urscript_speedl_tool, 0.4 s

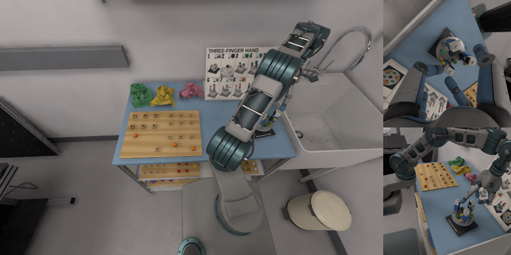R 394 530 536, -17 97 -16, -97 -19 -14, 10, tips 0 -24 158, 88 0 160, 0 5 146, -88 0 159. Base. Head -2 57. Camera 731, 0 83 55, 100 0 0

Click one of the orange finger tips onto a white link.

speedl(in_tool([0.049, 0.186, 0.049, 0.23, 0.11, -0.28]), a=5)
rq_move(203)
set_thumb([0.000, 0.000, 0.000])
set_index([0.013, 0.000, -0.010])
set_middle([0.000, 0.016, 0.008])
set_ring([-0.013, 0.000, -0.010])
set_base([0.000, 0.000, 0.000])
set_head([0.00, 0.00])
